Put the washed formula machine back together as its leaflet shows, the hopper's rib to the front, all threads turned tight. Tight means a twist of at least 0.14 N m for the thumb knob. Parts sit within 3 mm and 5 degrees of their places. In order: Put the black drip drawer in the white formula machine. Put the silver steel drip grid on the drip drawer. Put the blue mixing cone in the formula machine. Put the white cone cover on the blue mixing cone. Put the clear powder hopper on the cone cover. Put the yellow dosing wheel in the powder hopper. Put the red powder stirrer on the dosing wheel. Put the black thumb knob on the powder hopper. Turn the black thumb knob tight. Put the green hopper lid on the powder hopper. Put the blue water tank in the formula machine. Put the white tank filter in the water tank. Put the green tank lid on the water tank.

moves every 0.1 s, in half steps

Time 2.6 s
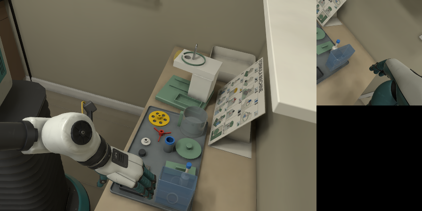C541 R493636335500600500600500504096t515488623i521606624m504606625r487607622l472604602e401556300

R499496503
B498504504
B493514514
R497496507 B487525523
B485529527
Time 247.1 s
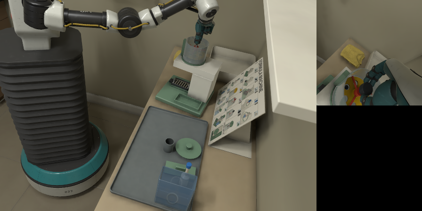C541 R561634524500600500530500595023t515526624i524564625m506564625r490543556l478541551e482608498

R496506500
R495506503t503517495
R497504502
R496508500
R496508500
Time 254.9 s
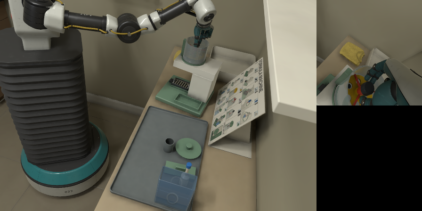C541 R561638524500600500532500595034t515522624i524572625m506571625r490540566l479539560e481613498

R495496503500494500500
hold
hold
R497496502500502500500t500505500i500495500m500495500
R498496504500506500500
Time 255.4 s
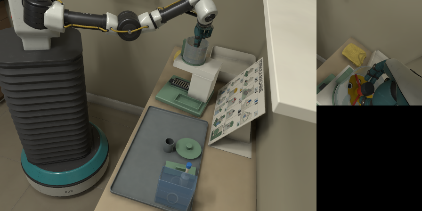C541 R561638524500600500530500596032t515523624i524571625m506570625r490540566l479539560e481612498

R497496502500508500500i500495500
R497496502500512500500t500499500i500495500m500495500
R497496502500532500500i500495500
R497496502499552498500i500497500m501500500
R496498500499568498500t501509498i499498499m500499499r500500499l500500499
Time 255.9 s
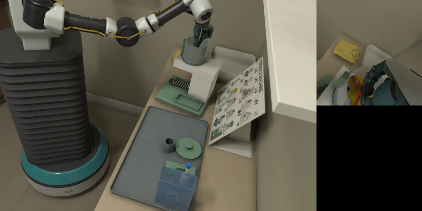C541 R561638524500600500551500586026t515524624i524564626m506565626r490540566l479539560e479621500

R497498499500576500500t501516496i499496498m500495497r500500497l500500497
R498498501500578500500t501518495i498492497m499491496
R498496501498580501500t501516496r500500497l501500497
R498496501497580499500t501513497i499493498m500492497r500500497l501501498
R498496501499580498500t501511498i499494499m500493498l501501498
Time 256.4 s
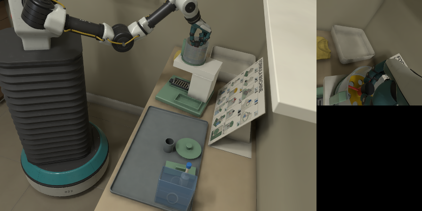C541 R561638524500600500595500532022t515527624i524564625m506566625r490540562l479540556e473632509

R497496499499580498500t500510498m500494498r500500497l500500498
R497496499498580501500t501511497m500493498l500500498
R497496499498580501500t500510498r500501497l500500498
R497496499497580499500t500511498i499494498l500501498
R496496500499580498500t500510498r500501498l500501498
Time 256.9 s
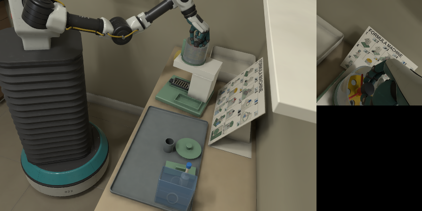C541 R562638524500600500592500461023t515527624i524564625m507566625r490540558l479540553e470628519

R496496500499580498500t501511497
R494496499500558500500t500505499i499497499m500497499
Rt500499500i500501500m500500499r500500501l500499501
R496496500500482500500t500497500i500502500m500502500
R496496500500442500500t500496500i500504500m500504500
